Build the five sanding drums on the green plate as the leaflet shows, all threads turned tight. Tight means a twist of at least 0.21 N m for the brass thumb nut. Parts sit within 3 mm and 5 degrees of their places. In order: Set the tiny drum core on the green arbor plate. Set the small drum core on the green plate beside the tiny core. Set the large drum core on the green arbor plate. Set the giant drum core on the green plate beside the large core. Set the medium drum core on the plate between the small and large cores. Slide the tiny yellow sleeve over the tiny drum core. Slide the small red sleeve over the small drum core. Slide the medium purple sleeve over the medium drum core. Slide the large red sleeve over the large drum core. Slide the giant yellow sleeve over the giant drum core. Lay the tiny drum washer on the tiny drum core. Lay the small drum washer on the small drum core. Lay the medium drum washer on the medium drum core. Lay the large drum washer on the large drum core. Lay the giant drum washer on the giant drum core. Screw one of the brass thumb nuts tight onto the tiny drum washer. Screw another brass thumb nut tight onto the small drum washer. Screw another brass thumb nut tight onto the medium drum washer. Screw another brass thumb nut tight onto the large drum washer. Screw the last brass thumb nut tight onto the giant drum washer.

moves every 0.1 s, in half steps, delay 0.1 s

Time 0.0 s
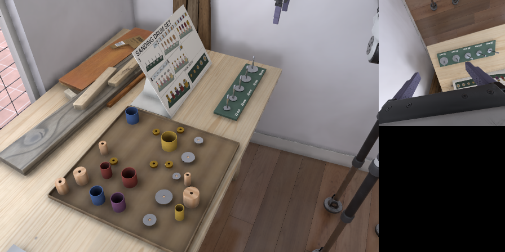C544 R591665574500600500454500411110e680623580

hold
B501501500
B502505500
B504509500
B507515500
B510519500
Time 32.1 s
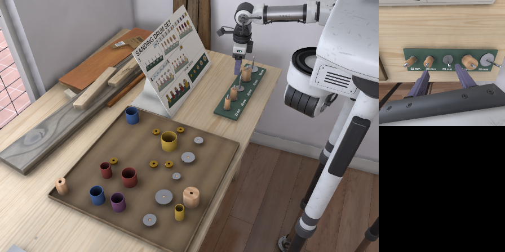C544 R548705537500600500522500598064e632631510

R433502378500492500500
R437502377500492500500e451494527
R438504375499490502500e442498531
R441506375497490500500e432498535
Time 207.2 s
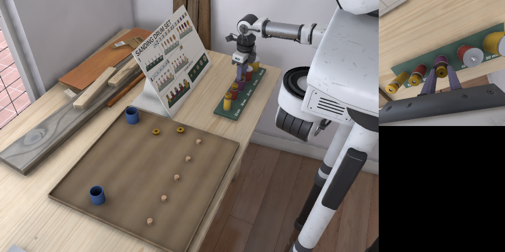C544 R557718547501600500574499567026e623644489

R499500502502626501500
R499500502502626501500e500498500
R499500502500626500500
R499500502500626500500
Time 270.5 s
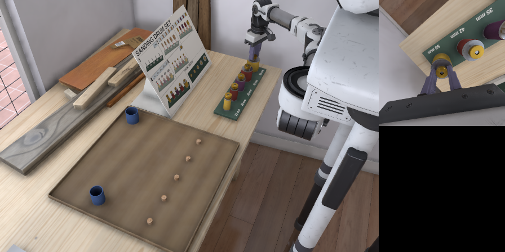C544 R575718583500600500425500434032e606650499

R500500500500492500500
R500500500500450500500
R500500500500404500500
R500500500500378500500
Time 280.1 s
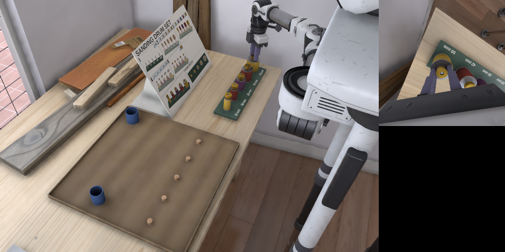C544 R575719583501600500512500401027e606650499

Re502510501
hold
hold
R500500500500522500500
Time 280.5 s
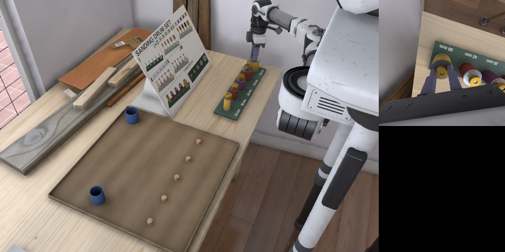C544 R575719583501600500505500400027e606651499

R499500502500542500500
R499500502500536500500
hold
hold
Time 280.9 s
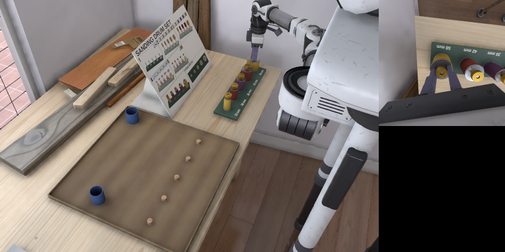C544 R575719583501600500486500401026e606651499

hold
R500500500500524500500
R500500500500544500500
R502500501500538500500
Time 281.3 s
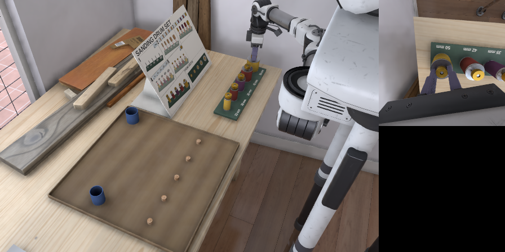C544 R575719583501600500477500403027e606651499

hold
hold
R500500500500502500513
hold
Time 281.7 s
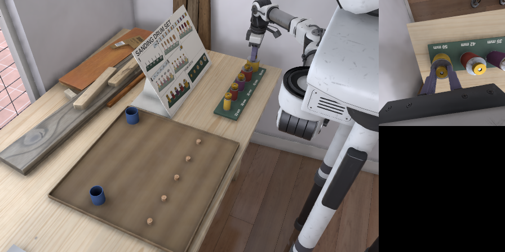C544 R575719583500600500466500406027e606651499

hold
hold
R500496500
R500480497
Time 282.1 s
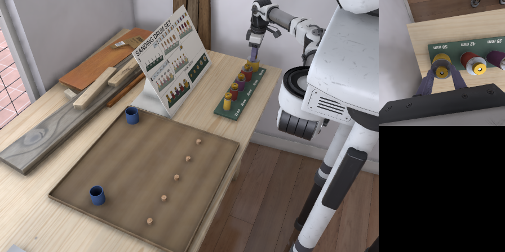C544 R575719583500600500466500406040e606651499

R500458490
R500432467500496500500
R498418445500490500540
R497412424500486500540
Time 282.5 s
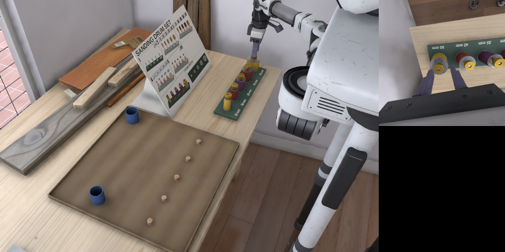C544 R575707577501600500468500405040e613643495

R496418411500484500540
R497428406499484502540e568458449
R498444412499486502540e559472455
R499468430497492500540
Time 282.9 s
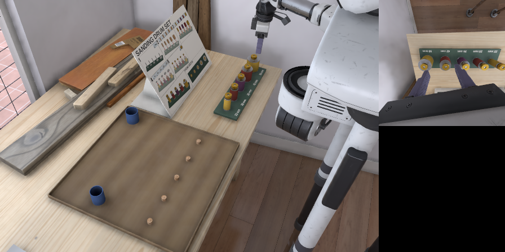C544 R574692559500600501478501402075e626634485

R497492452497496500534
R499502476
R499502492
hold
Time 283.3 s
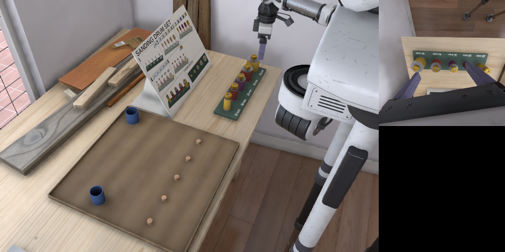C544 R574691553500600500480500402109e630633482

hold
hold
hold
hold
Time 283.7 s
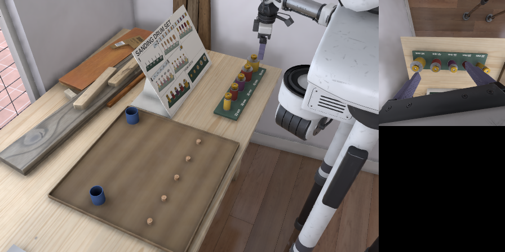C544 R574691553500600499480499402109e630633482

hold
hold
hold
hold
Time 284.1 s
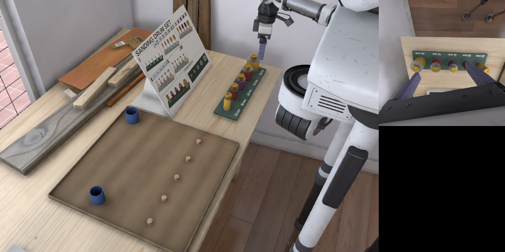C544 R574691553500600499480499402109e630633482

done
